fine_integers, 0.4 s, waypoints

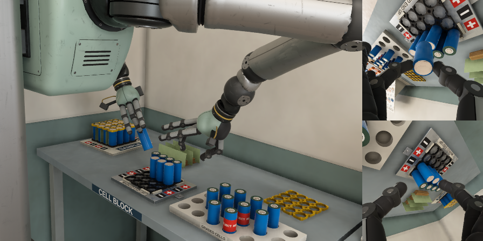R 415 -86 169, 2 57 -82, -65 63 42, 46, tips 0 -32 144, 23 102 129, 0 31 146, -23 103 129. L 437 162 174, 4 -54 -84, 77 56 -32, 25, tips 0 23 144, 23 -78 145, 0 -20 146, -23 -80 145. Base. Camera -371 -715 511, 73 64 -25, 67 -74 5
41486,-8590,16870,-9704,26328,8107,4593,0,-3238,14433,2303,10242,12920,0,3125,14637,-2303,10264,12903,43723,16231,17426,11571,25197,-7139,2536,0,2304,14402,2303,-7802,14516,0,-2002,14569,-2303,-8023,14452,0,0,0

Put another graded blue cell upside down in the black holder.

41667,-13174,14324,-10565,29031,2541,4655,0,-3264,14430,2303,10251,12910,0,3119,14635,-2303,10311,12854,44316,16340,14067,12220,26941,-1834,1054,0,-97,13376,2303,-7857,14486,0,1641,12630,-2303,-8016,14457,8,-1,-2
